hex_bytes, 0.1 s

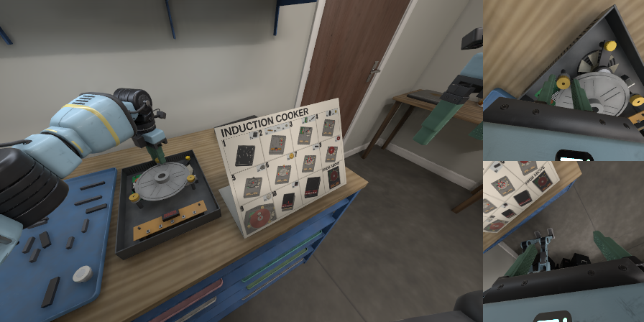R 380 151 250, 0 100 0, 99 0 13, 110. L -306 378 456, 0 100 0, 87 0 -50, 32. Base. Camera 1306, 0 65 76, 100 0 0

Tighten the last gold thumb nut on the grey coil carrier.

800800800800800800000800800800800800800FD9800800800
